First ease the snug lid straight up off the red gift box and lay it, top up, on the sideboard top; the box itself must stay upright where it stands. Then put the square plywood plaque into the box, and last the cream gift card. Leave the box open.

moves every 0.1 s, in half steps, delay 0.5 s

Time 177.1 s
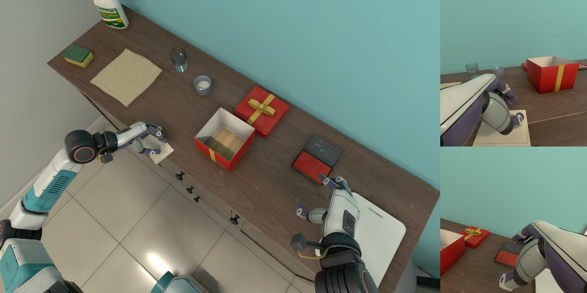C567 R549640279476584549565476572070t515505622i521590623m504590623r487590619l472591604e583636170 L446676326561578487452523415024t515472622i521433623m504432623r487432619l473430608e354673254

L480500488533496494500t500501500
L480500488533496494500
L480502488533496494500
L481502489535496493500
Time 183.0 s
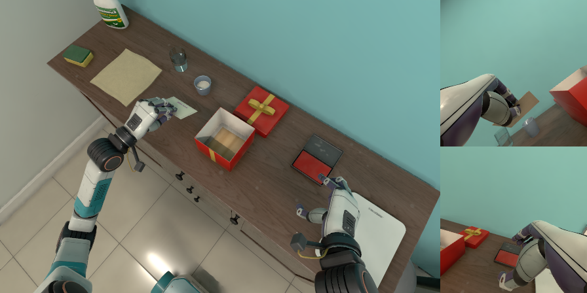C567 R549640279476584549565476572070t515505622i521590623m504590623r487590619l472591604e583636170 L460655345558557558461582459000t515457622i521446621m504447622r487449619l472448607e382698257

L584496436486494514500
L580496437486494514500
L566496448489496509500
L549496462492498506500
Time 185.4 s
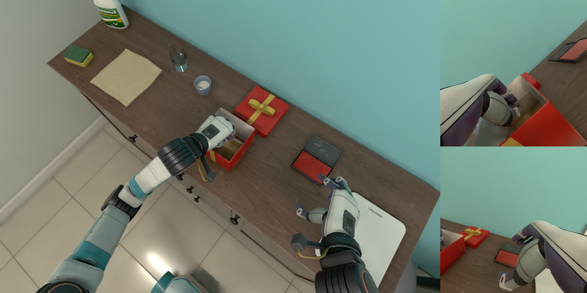C567 R549640279476584549565476572070t515505622i521590623m504590623r487590619l472591604e583636170 L502670330523593529436537433000t515459622i521445621m504446622r488448619l472448607e417690282

Lr500491500l501493500
Lm500496500r499494500
Ll501498500
Ll500498500
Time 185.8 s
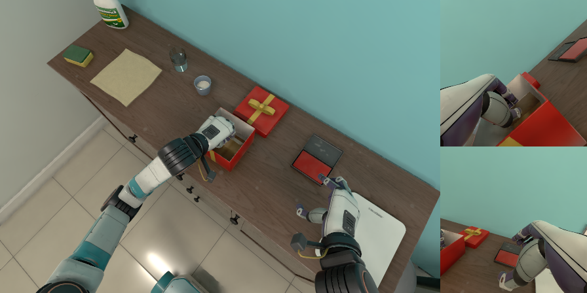C567 R549640279476584549565476572070t515505622i521590623m504590623r487590619l472591604e583636170 L502670330523593529436537432003t515461622i521442622m504444622r488445619l472444607e417690282

L499492498502500499500
L498478497503498498500
L496460495503494495500l499498500
L497444492504490492500
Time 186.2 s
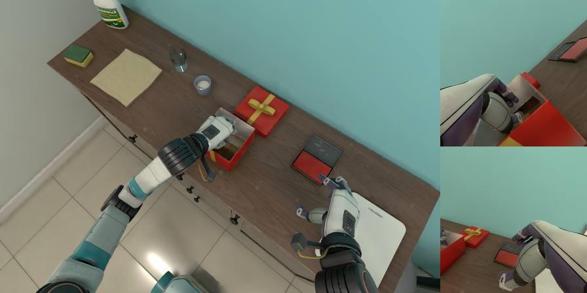C567 R549640279476584549565476572070t515505622i521590623m504590623r487590619l472591604e583636170 L502670330523593529436537433019t515470622i521436623m504435623r488435619l473435608e417690282

L493434495504490492500
L492432496504492492500
L481440505499494488500t500503500i500497500m500497500r500497500l500497500
L464452516490498485500t500506500i500493500m500494500r500494500l500494500
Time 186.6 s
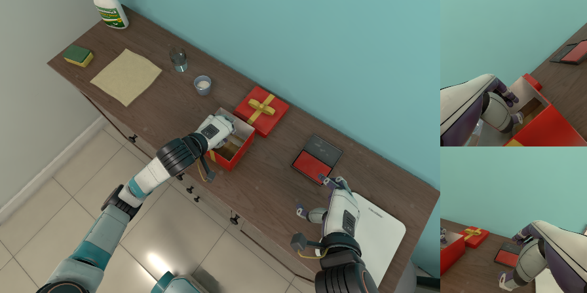C567 R549640279476584549565476572070t515505622i521590623m504590623r487590619l472591604e583636170 L501666329524592531438539432020t515470622i521435623m504435623r487434619l473434608e418690282

L448464528484504482500t500509500i500490500m500491500r500491500l500492499
L439470538478508479500t500511500i500489500m500490500r500490500l500491499
L435474544474510477500t500511500i500489499m500489500r500489500l501491498
L432476543473512478500t500511500i500489499m500489500r500489500l500491498
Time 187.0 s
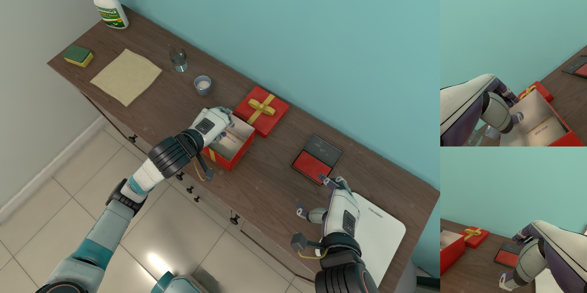C567 R549640279476584549565476572070t515505622i521590623m504590623r487590619l472591604e583636170 L500653329528589535445545429020t515470622i521435623m504435623r487434619l472432608e422686286

L440480537477510480500t500511500i500489500m500489500r500489500l500491498
L455484527483506485500t500509500i500492500m500492500r500492500l499492497
L472488517490504490500
L488494507l500497499
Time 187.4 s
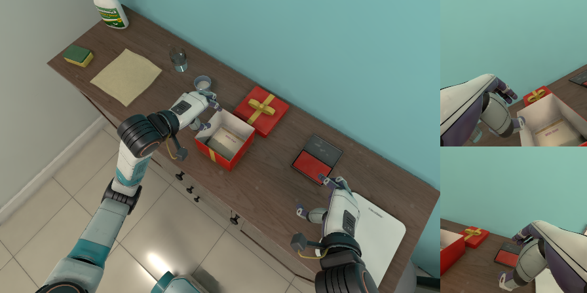C567 R549640279476584549565476572070t515505622i521590623m504590623r487590619l472591604e583636170 L491646334540589523449543426039t515479622i521425623m504425623r487425619l472424607e419683288

hold
hold
hold
hold
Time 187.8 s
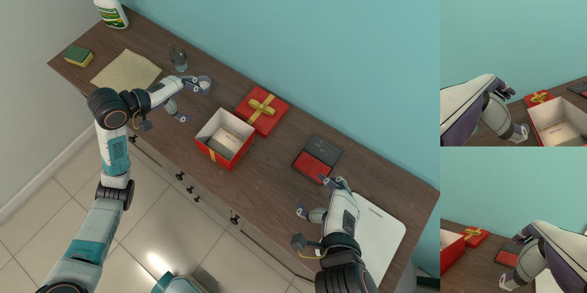C567 R549640279476584549565476572070t515505622i521590623m504590623r487590619l472591604e583636170 L478641342555584504449537422068t515494622i521411623m504411623r487411619l472411604e415681289

hold
hold
hold
hold
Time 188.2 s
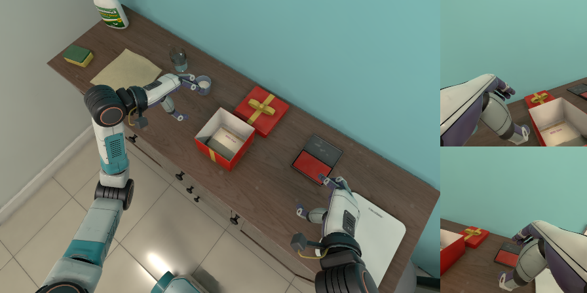C567 R549640279476584549565476572070t515505622i521590623m504590623r487590619l472591604e583636170 L477640342556583503449537422070t515495622i521410623m504410623r487410619l472409604e414681289

hold
hold
hold
hold
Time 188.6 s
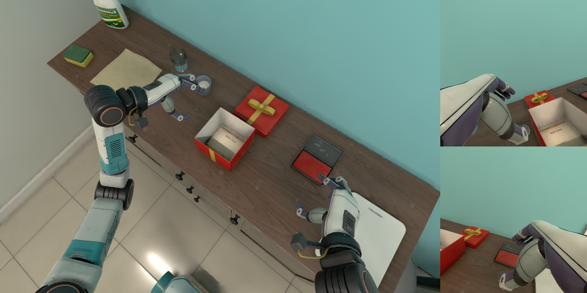C567 R549640279476584549565476572070t515505622i521590623m504590623r487590619l472591604e583636170 L477640342556583503449537422070t515495622i521410623m504410623r487410619l472409604e414681289

done
